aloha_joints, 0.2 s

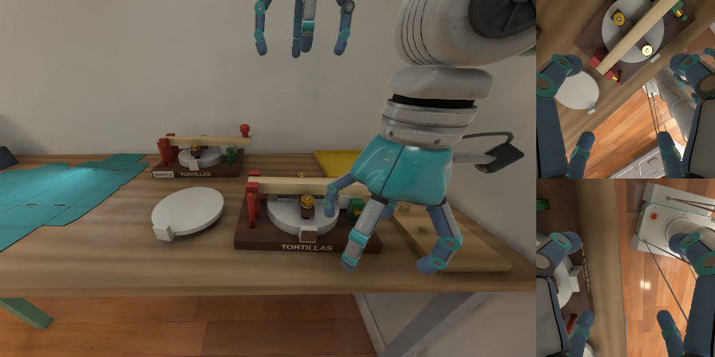R joints 74 33 -76 113 -103 87 126, 350 -66 148, 0 0 -100, -84 54 0, 101, tips 0 -58 123, 57 0 123, 0 57 123, -57 0 123. L joints 102 31 -74 71 -76 97 -15, 500 58 357, -1 0 -100, 22 -98 0, 101, tips 0 58 124, 56 0 124, 0 -56 124, -56 0 124. Torso joints 560. Base. Head 14 31. Camera 164 22 327, 83 21 -52, 25 -97 0
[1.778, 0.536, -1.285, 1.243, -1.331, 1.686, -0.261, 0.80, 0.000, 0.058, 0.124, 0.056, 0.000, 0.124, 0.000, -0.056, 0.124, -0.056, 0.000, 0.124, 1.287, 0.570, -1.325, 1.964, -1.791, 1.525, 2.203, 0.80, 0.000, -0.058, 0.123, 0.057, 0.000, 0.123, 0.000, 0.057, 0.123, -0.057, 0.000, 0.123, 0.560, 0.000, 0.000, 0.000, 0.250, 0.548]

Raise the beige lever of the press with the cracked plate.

[1.731, 0.478, -1.329, 1.233, -1.375, 1.609, -0.087, 0.69, 0.000, 0.053, 0.124, 0.047, 0.000, 0.124, 0.000, -0.046, 0.124, -0.047, 0.000, 0.124, 1.274, 0.561, -1.338, 1.950, -1.811, 1.513, 2.196, 0.70, 0.000, -0.053, 0.123, 0.047, 0.000, 0.123, 0.000, 0.047, 0.123, -0.047, 0.000, 0.123, 0.560, 0.000, 0.000, 0.000, 0.249, 0.548]
